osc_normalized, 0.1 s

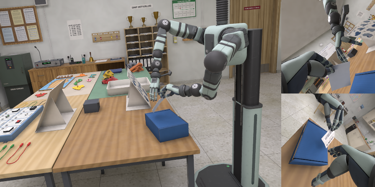R 465 -2 949, -2 -5 -100, 40 92 -5, 81, tips 13 -11 103, 18 89 104, 3 90 106, -11 90 102. L 441 116 984, 60 -42 -68, -57 38 -73, 0, tips 13 -35 105, 18 -44 106, 3 -45 105, -10 -44 102. Base. Camera 628 1325 1355, -5 -96 -27, -99 7 -10

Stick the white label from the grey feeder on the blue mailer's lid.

[0.000, 0.000, 0.000, 0.000, 0.000, 0.000, -0.99, 0.000, 0.000, 0.000, 0.000, 0.000, 0.000, 0.000, 0.000, 0.000, 0.000, 0.000, 0.000, 0.001, 0.001, -0.037, 0.000, 0.000, 0.000, 1.00, 0.000, 0.000, 0.000, 0.000, 0.000, 0.000, 0.000, 0.000, 0.000, 0.000, 0.000, 0.000, 0.000, 0.000, 0.000]
